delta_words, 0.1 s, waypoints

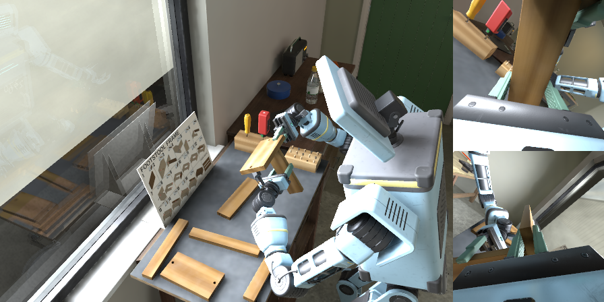R 161 936 1228, -44 -1 -90, -48 -84 24, 18. L 190 1076 1227, 45 0 89, 75 -54 -38, 64. Base. Camera 2078, -2 62 78, 100 4 0

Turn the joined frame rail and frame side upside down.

R right 17 down 4 near 9 tipaway 7 tipleft 13 close 18 L left 16 down 3 away 7 tipaway 7 tipleft 13 close 10 B500500500
